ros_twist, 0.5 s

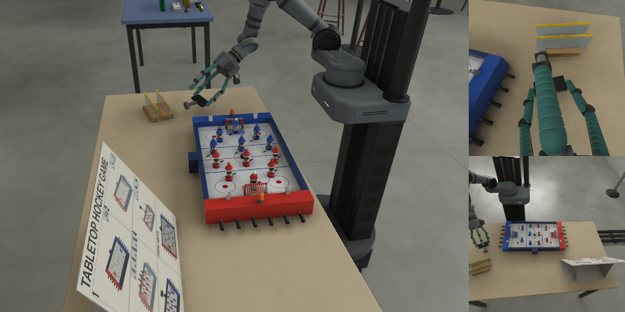R 587 -178 76, 74 32 -60, 64 -60 47, 93. Base. Camera 703 1269 739, -15 -82 -55, -98 17 1

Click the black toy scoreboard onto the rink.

twist: {linear: {x: -0.052, y: 0.007, z: 0.020}, angular: {x: -0.53, y: 0.46, z: -0.12}}
gripper: {position: 0.085}
cmd_vel: {linear: {x: 0.000, y: 0.000}, angular: {z: 0.000}}
